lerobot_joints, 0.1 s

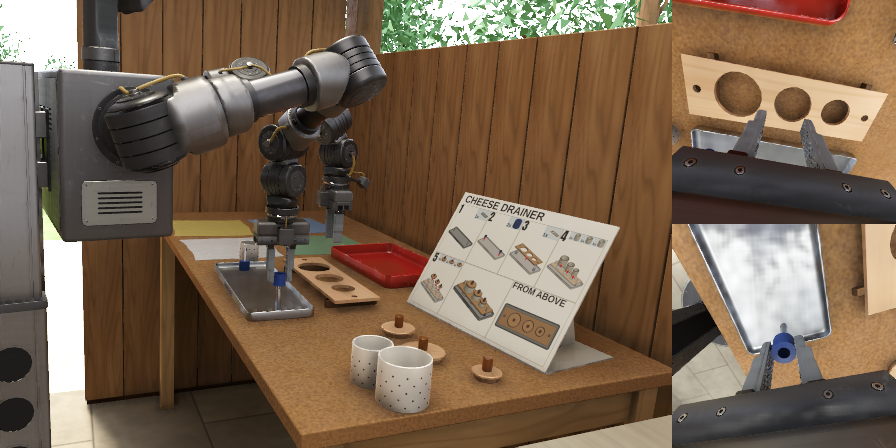R joints 110 1 -123 119 -53 3 -55, 397 -55 88, 0 0 -100, 98 -21 0, 27. L joints 107 2 -125 70 -62 27 -30, 614 92 132, 0 0 -100, -17 -99 0, 44. Torso joints 715. Base. Camera -161 -1194 458, 51 84 -19, 86 -51 6
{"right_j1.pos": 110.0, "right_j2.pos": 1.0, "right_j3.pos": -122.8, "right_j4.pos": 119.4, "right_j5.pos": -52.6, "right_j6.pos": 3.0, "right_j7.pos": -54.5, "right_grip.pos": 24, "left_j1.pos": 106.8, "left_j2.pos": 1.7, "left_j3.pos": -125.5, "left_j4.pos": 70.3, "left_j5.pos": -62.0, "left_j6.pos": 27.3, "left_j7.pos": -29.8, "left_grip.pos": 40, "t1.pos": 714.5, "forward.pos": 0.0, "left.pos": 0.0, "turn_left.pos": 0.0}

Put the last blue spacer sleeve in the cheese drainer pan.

{"right_j1.pos": 108.8, "right_j2.pos": 0.8, "right_j3.pos": -123.4, "right_j4.pos": 118.9, "right_j5.pos": -52.5, "right_j6.pos": 2.0, "right_j7.pos": -54.9, "right_grip.pos": 19, "left_j1.pos": 106.8, "left_j2.pos": 1.7, "left_j3.pos": -125.4, "left_j4.pos": 70.3, "left_j5.pos": -62.0, "left_j6.pos": 27.3, "left_j7.pos": -29.8, "left_grip.pos": 40, "t1.pos": 714.6, "forward.pos": 0.0, "left.pos": 0.0, "turn_left.pos": 0.0}
